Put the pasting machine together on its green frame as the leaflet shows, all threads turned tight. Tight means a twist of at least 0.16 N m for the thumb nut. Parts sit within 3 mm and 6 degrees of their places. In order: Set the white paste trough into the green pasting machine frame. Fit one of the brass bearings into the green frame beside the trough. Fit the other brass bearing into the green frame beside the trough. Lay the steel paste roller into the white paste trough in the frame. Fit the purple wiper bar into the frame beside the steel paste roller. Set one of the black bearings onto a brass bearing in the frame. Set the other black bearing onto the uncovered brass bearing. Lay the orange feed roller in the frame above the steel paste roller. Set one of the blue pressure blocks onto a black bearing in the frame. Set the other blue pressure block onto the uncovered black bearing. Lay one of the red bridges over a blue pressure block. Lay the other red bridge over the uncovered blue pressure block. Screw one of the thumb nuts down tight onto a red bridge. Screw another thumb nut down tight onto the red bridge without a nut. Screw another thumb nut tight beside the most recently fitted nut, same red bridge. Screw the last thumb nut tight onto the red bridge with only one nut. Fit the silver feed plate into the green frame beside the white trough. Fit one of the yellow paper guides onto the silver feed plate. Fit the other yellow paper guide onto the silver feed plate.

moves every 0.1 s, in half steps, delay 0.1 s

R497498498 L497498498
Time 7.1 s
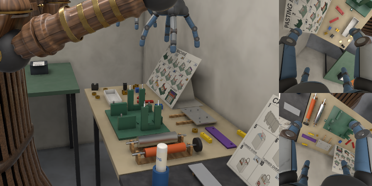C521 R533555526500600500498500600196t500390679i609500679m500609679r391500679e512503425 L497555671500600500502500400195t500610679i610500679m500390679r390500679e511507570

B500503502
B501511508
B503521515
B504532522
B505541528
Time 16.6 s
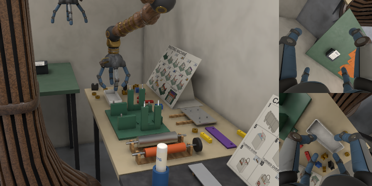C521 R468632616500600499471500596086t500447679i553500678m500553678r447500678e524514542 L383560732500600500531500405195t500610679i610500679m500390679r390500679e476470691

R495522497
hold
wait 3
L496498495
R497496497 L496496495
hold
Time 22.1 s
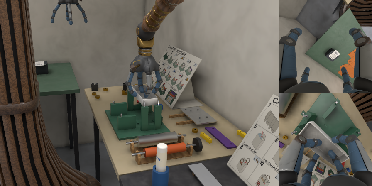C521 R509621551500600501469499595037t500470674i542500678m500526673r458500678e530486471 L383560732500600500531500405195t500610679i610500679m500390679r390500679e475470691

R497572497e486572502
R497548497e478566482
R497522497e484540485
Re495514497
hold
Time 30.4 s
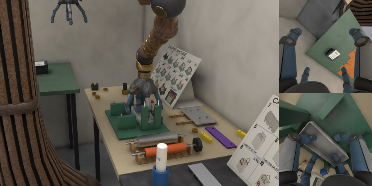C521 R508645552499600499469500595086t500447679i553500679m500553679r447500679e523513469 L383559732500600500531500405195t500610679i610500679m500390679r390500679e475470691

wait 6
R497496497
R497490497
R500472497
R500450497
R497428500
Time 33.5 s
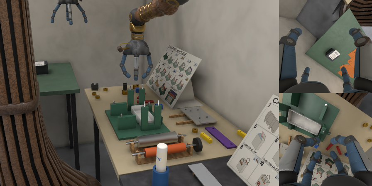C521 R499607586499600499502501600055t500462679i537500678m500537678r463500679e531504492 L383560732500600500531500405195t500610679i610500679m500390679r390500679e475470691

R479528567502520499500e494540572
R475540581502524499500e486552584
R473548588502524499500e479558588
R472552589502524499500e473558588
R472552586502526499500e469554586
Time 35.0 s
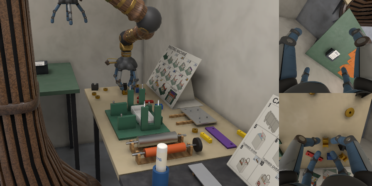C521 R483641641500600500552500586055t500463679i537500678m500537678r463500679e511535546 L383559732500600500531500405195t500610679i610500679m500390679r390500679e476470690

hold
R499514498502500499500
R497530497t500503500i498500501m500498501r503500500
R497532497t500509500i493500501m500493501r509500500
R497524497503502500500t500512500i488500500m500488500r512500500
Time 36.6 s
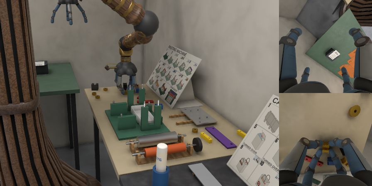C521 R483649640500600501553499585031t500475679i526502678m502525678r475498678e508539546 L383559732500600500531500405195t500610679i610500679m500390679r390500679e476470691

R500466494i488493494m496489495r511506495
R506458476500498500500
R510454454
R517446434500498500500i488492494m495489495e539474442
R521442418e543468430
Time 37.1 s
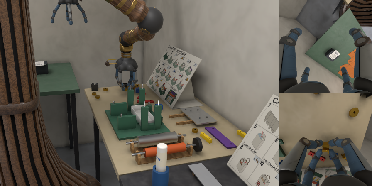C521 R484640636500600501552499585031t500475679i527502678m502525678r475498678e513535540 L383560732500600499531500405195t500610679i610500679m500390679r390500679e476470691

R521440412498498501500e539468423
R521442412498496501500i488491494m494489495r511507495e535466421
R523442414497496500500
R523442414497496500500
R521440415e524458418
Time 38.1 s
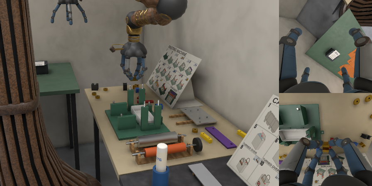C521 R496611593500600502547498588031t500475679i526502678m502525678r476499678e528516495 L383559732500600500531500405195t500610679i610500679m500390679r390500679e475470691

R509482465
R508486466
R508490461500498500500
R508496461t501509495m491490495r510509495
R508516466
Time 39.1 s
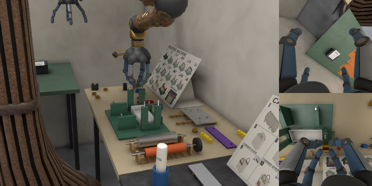C521 R500615577500600501546499589031t500475678i526502678m502525678r475499678e526514481 L383560732500600500531500405195t500610679i610500679m500390679r390500679e475470691

hold
R497498497
hold
hold
R497500497500498500500
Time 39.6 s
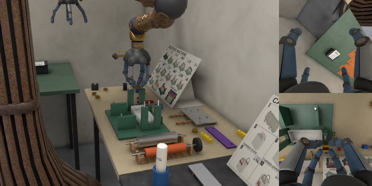C521 R500616577500600501546499589031t500475678i526502678m502525678r475499678e526515481 L383560732500600500531500405195t500610679i610500679m500390679r390500679e475470691

R496504495500496500500
R496506495502496499500
R497506497
R499508496
R499508496
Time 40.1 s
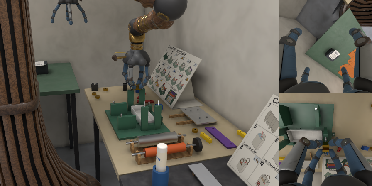C521 R500618577501600501543499590031t500475678i526502678m502525678r475499678e525515481 L383560732500600500531500405195t500610679i610500679m500390679r390500679e475470691

R497508497t501509496
R499508498t501509496
R499504498t501509496
Rt501509495
Rt501509495
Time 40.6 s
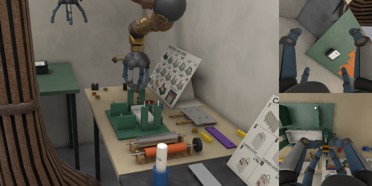C521 R500620577501600501543499590031t500475678i526502678m502525678r475499678e525517481 L383560732500600500531500405195t500610679i610500679m500390679r390500679e475470691

Rt501509495
Rt501509496
R500510497t501509496r509508496
R499528498t501509496
R499540498t501509495
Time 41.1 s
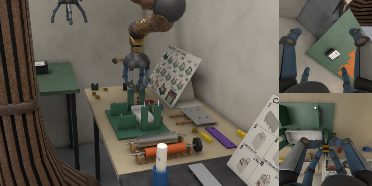C521 R500622577501600501543499590031t500475678i526502678m502525678r475499678e525517481 L383560732500600500531500405195t500610679i610500679m500390679r390500679e475470691

R499546498t501509495r510508495e495518512
R497550497t501509495
R499550498t501509496
R499542498t501509496i488491494
R499528498t501509496
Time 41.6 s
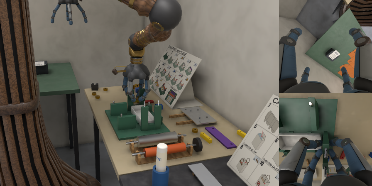C521 R500636577501600501543499590031t500475678i526502678m502525678r475499678e522524483 L383560732500600500531500405195t500610679i610500679m500390679r390500679e475470691

R497516497t501505498i494496498m496495498r505504498
R497506497t500500499i500501500m500500501r501500500
R499500498t500499500i501500500m500501500r499500500
Rt500498500i502499500m499502500r498501500
Rt500498500i502499500m499502500r497501500
Rt500498500i503499500m499503500r497501500
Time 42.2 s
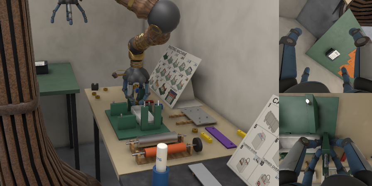C521 R500639577501600501543499590035t500472679i528503678m502527678r473497678e521526484 L383560732500600500531500405195t500610679i610500679m500390679r390500679e475470691

Rt500494500i506499500m499506500r493502500
Rt500493500i505498500m499505500
Rt500495500m499504500
Rt500499500m499502500
hold
hold
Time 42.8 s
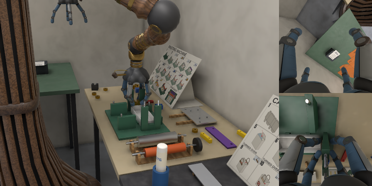C521 R499639577501600501543499590049t500466679i534500679m501534678r466500678e521526484 L383560732500600500531500405195t500610679i610500679m500390679r390500679e475470691

R499496498
R499490498
R499472496
R499450496
R499428498e519460497
R499408498e523448496
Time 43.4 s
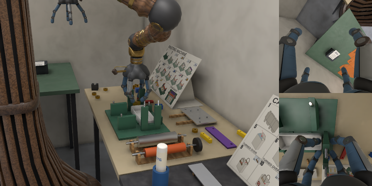C521 R500633577501600501544498590049t500466678i534500679m501534678r466500678e522523482 L383560732500600500531500405195t500610679i610500679m500390679r390500679e475470691

R497402500500498500500e520448496
R498408504e517454501
R498430513498496501500t500504500i496500500m499496500r503500500e516466512
R496460522498494501500e514480528
R494488542500490500500i496500500r503500500
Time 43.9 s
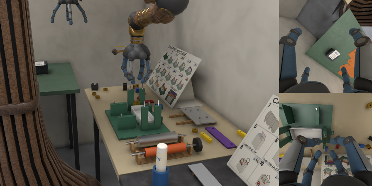C521 R500609579501600501542498591047t500467679i534500679m500533679r466500678e527510482 L383560732500600500531500405195t500610679i610500679m500390679r390500679e475470691

R493506565500486500500t500502499i497500499m500497499r503500499
R492518585500482500500t500505498i493500497m500493497r507500497
R490526594500478500500t500499500i499500500m501500500r500501500e505516605
R489530600500478500500t500502500i496500499m500497499r503500500e500514609
R489530600500478500500t500504498i493500497m500493497r506500498e492516606
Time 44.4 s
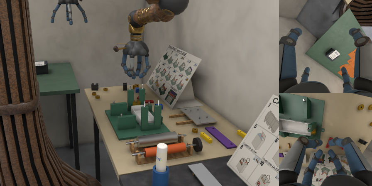C521 R498611598500600500528500596035t500472677i527500677m500527677r473500677e530513503 L383560732500600500531500405195t500610679i610500679m500390679r390500679e475470691

R488532598503478500500t500507497i491500496m500491496r509500496e485516601
R490532597503478500500t500497502i505500503m500505503r496500502e481514599
R490530597502478499500e475514599
R491530599502478499500e468514600
R489530600503478500500i503500501m500503501e462514600
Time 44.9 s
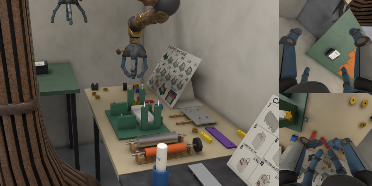C521 R496620627500600499507501600035t500472678i526500678m500527678r473500678e526517533 L383560732500600500531500405195t500610679i610500679m500390679r390500679e475470691

R491530599503476500500e457514596
R492530600503478497500e450514597
R491532599503478497500e441514597
R490530594502478499500e434512595
R493530589503480497500e429512589
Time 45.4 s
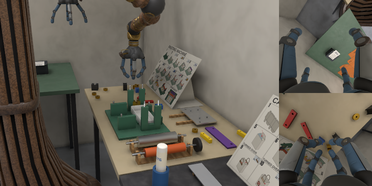C521 R493630656499600499485501599040t500470679i529500679m500530679r470500679e512520561 L383560732500600500531500405195t500610679i610500679m500390679r390500679e476470691

R494526572504484499500e436512572
R497520548503488500500
R499518533503492497500
R498520525503494497500
R499514520502496499500
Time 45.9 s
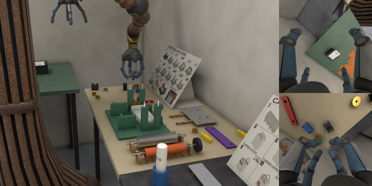C521 R492637674499600499471501596040t500470679i529500679m500530679r470500679e497523579 L383560732500600500531500405195t500610679i610500679m500390679r390500679e476470690

R499506508502498499500
hold
R499498496
hold
hold
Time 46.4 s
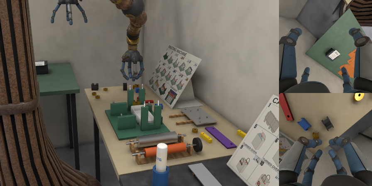C521 R492639677500600499469500595040t500470679i529500679m500530679r470500679e493524582 L383560732500600500531500405195t500610679i610500679m500390679r390500679e476470690

R497516497
R496532498
R495530497
R502518496503500500500
R509510492
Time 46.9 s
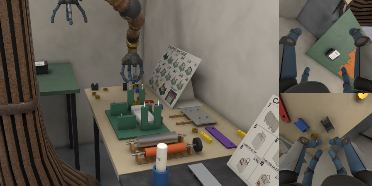C521 R491644677500600499469501595040t500470679i529500679m500530679r470500679e489527584 L383560732500600500531500405195t500610679i610500679m500390679r390500679e476470690

R518502487
R519496486
R519496486
R521498487
R516498488
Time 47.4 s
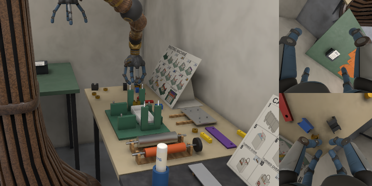C521 R496646675499600500469499595040t500471679i529500679m500530679r470500679e491528581 L383559732500600500531500405195t500610679i610500679m500390679r390500679e476470690

R509498492
R503496495t500499500
R497488497
R496480498e504486507
R497484497
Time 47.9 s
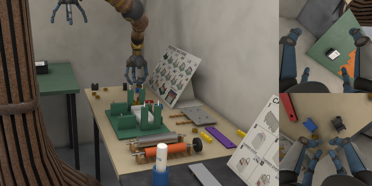C521 R498645674499600500469499595040t500470679i529500679m500530679r470500679e493528580 L383560732500600500531500405195t500610679i610500679m500390679r390500679e476470691

R497492497
hold
hold
hold
hold
R505494488t500495500i506500500m500506500r494500500
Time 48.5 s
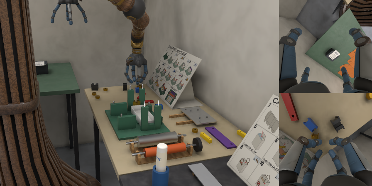C521 R498644674499600500469499595040t500470679i529500679m500530679r470500679e494526580 L383560732500600500531500405195t500610679i610500679m500390679r390500679e476470690

R513490475499502498500t500492500i508500500m500508500r492500500
R521488466499504498500
R522488462500506500500t500497500i504500500
R521492466
R514498477500504500500
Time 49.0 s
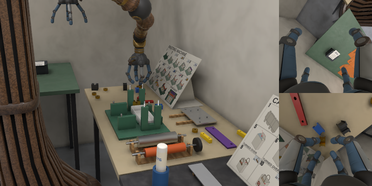C521 R503642667500600500472500596056t500462679i537500679m500537679r463500679e501525573 L383559732500600500531500405195t500610679i610500679m500390679r390500679e476470690

R505514488
R500528494t500503500i497500500m500497500r502500500
R497530497t500509500i491500500m500491500r508500500
R497524497t500512500i488500500m500487500r512500500
R499514496t500512500i487500500m500487500r512500500
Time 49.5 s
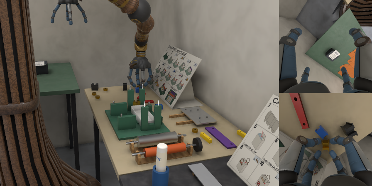C521 R504647665500600500473500596045t500468679i532500679m500532679r467500679e500528572 L383560732500600500531500405195t500610679i610500679m500390679r390500679e476470691

Rt500510500i487500500m500487500r512500500
Rt500502498i495498497m499496497r503501498
Rt500504496i491497494m498492494r507502495
Rt500508494i487496491m498487491r512503492
Ri487496492m498488493
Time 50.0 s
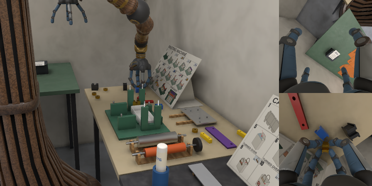C521 R504649665500600500473500596032t500474679i526502679m501525679r473498679e499529572 L383560732500600500531500405195t500610679i610500679m500390679r390500679e476470690

Ri488495493m497489494r511504494
Rm496490495r510504495
Ri488494494
R497492497e498492510
R497476497
R499456496i488493494m495490495r510505495
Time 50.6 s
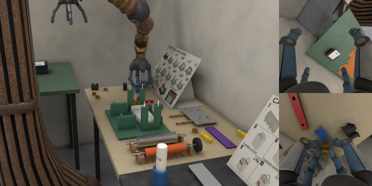C521 R504649665500600500473500596031t500474678i526502678m502524678r474498678e499529572 L383560732500600500531500405195t500610679i610500679m500390679r390500679e476470691

R499440487
R502432475500504500500
R503440446500508500500i488492494m494490495r510506495e553472448
R508454418500512500500e559476427
R509462404498514501500e555482414
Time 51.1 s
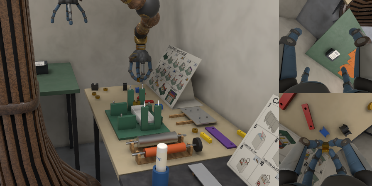C521 R505634659501600501476500597031t500474678i526502678m502524678r474498678e511521562 L383560732500600499531500405195t500610679i610500679m500390679r390500679e476470691

R508462400500514503500i488491494m493490495e550486411
R506464398500516503500e544486408
R509464399498516501500e537484409
R511462400497514503500e531484411
R508462400497514503500r510507495e526482411
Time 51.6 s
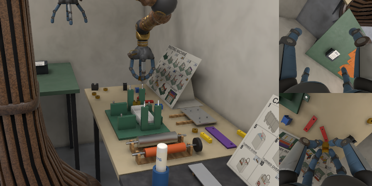C521 R507623632501600501490499599031t500474678i526502678m502524678r474498678e525516535 L383559732500600500531500405195t500610679i610500679m500390679r390500679e475470691

R509464399497516500500e521482409
R509464399498516501500e517478408
R506464398498514501500m492491496r510508495
R509462399498514501500
R509466399498516501500
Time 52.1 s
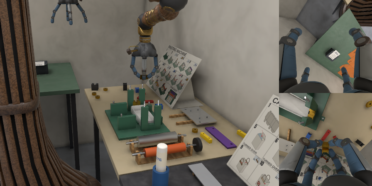C521 R510613605501600501504499600031t500474678i526502678m502524678r474498678e531510507 L383559732500600500531500405195t500610679i610500679m500390679r390500679e475470691

R509470399498516501500e497472406
R509478396498516501500
R509486396498516501500
R508492394497516500500
R510498393497516500500e472480405
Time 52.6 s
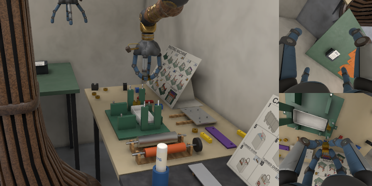C521 R512606577501600501519499598031t500474678i526502678m502525678r474499678e528504478 L383560732500600500531500405195t500610679i610500679m500390679r390500679e475470691

R511500394498514501500t501509496m491490495e466478404
R509500396498514501500e461478404
R508500394498516501500e455476406
R509498396500516500500e450472410
R508498397500516500500
